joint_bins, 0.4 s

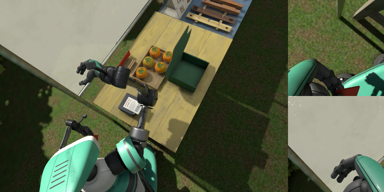R joints 124 47 -18 97 87 -108 92, 460 -213 1267, 23 84 -49, 95 -30 -7, 40, tips 15 19 124, 24 74 125, 6 74 125, -10 40 66, -21 39 60. L joints 57 27 -52 88 62 -105 56, 429 86 556, -85 -16 -50, -49 -8 87, 0, tips 15 -38 124, 23 -52 125, 7 -50 125, -10 -43 56, -22 -42 51. Torso joints 77. Base. Camera 54 -339 1809, 33 -9 -94, -51 -85 -10

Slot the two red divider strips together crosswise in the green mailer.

72 145 140 155 132 149 126 106 128 128 128 128 128 128 128 128 128 128 128 128 128 128 128 120 118 129 107 122 130 117 1 128 128 128 128 128 128 128 128 128 128 128 128 128 128 128 157 128 128 128
